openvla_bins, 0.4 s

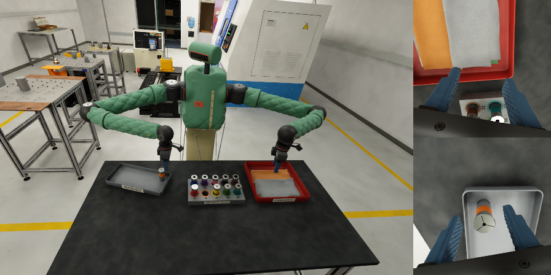R -226 154 1112, -7 83 56, 1 56 -83, 54. L 371 156 1054, -7 83 55, -22 53 -82, 56. Base. Camera 1747, 7 -83 -56

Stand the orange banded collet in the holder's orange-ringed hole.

105 144 141 128 128 128 126 128 128 128 128 128 128 130 128 128 128
